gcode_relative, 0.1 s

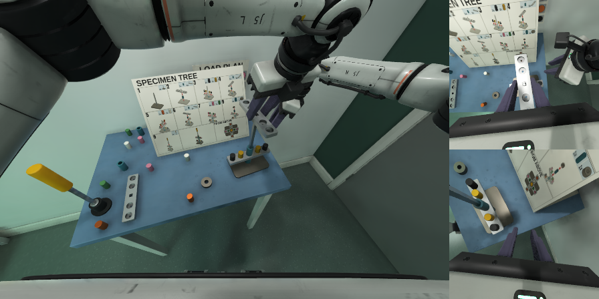R 610 -183 892, 6 25 -97, 97 -25 0, 36. L 503 -95 1046, 39 15 -91, 36 -93 0, 36. Base. Head 0 50. Camera 147 0 1307, 65 0 -76, 0 -100 0

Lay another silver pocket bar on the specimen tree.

T2 G91 G1 X0.0 Y0.0 Z-5.9 A0.0 B0.0 C0.0 S24.6
